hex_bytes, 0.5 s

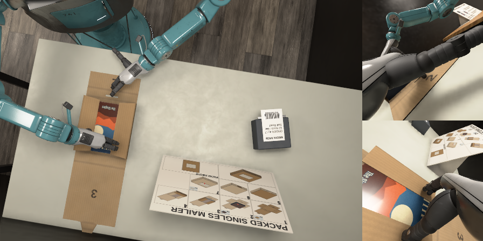R -293 1114 18, 2 100 -1, 92 -2 -38, 96, tips 16 -8 123, 21 106 124, 4 106 125. L -236 1163 230, -48 83 -26, 55 53 65, 70, tips 120 -4 51, 21 -78 125, 4 -101 125. Base. Camera 1160, 0 100 8, 100 0 0

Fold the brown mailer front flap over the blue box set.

8BA7D680680080080000C80E80380080080080080080080087288B7BE7FB7F7805462800800800800800800800800800800800800
